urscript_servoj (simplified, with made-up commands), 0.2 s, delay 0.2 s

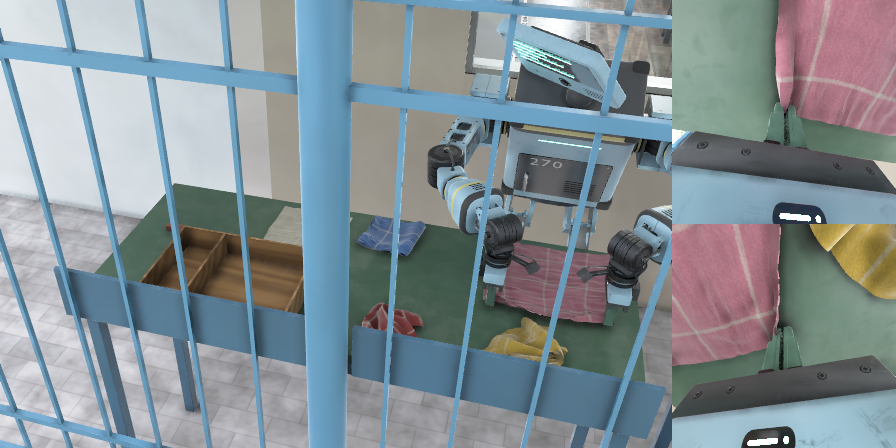R joints 119 15 -86 55 87 -92 -51, 657 -135 19, -1 -1 -100, 100 2 -1, 2. L joints 122 18 -92 60 92 -89 -47, 645 142 19, -2 0 -100, -100 -2 2, 3. Torso joints 341. Base. Camera 2028 -111 1170, -78 -24 -58, -29 96 0
right: servoj([2.0823, 0.2578, -1.5032, 0.9581, 1.5100, -1.6099, -0.8969])
right: rq_move(250)
left: servoj([2.1272, 0.3163, -1.5989, 1.0553, 1.5993, -1.5608, -0.8117])
left: rq_move(247)
set_torso([0.341])
set_base([0.000, 0.000, 0.0000])

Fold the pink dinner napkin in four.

right: servoj([2.1120, 0.3427, -1.4793, 1.1520, 1.4998, -1.6224, -0.7907])
right: rq_move(255)
left: servoj([2.1653, 0.3865, -1.5775, 1.2208, 1.5874, -1.5728, -0.7162])
left: rq_move(255)
set_base([0.000, 0.000, -0.0001])
